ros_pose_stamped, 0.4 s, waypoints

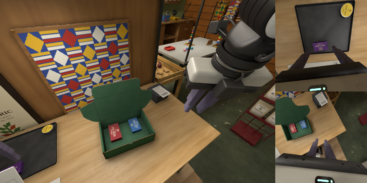R 335 -232 1111, 24 -8 -97, -32 -95 -1, 26. L 406 477 865, -3 -2 -100, 35 -94 1, 100. Base. Camera 153 -18 1364, 75 -17 -64, -22 -98 0
right_pose: {position: {x: 0.3355, y: -0.2321, z: 1.1106}, orientation: {x: 0.978, y: -0.162, z: 0.127, w: 0.018}}
right_gripper: {position: 0.0264}
left_pose: {position: {x: 0.4063, y: 0.4775, z: 0.8654}, orientation: {x: 0.984, y: 0.178, z: -0.015, w: 0.006}}
left_gripper: {position: 0.1004}
base: {forward: 0.0000, left: 0.0000, turn_left: 0.000}

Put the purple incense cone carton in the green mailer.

right_pose: {position: {x: 0.3357, y: -0.2324, z: 1.1104}, orientation: {x: 0.978, y: -0.162, z: 0.127, w: 0.018}}
left_pose: {position: {x: 0.4028, y: 0.4819, z: 0.7992}, orientation: {x: 0.984, y: 0.176, z: -0.015, w: 0.002}}
